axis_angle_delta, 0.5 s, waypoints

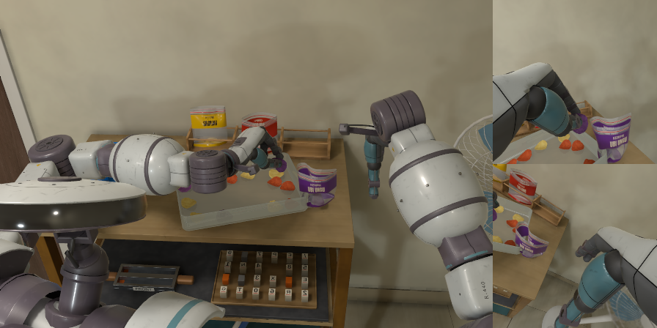R 741 -372 228, 0 0 -100, 98 20 0, 119, tips 21 -14 152, 30 130 154, 6 130 155. L 760 -124 199, 56 -40 -73, -83 -21 -52, 0, tips 21 -49 153, 25 -67 155, 9 -55 82. Camera -256 -485 947, 75 33 -58, 38 -93 -4

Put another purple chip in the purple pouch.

right position: 0.0 0.0 -0.1; rotation: 0.99 0.01 0.14 0.1; thumb: 0.0 0.0 0.0; index: 0.0 0.0 0.0; middle: 0.0 0.0 0.0
left position: 2.9 -7.7 1.4; rotation: -0.55 -0.36 0.75 11.0; thumb: 0.0 -0.4 -0.1; index: 0.0 0.3 -0.1; middle: 0.0 0.0 0.0
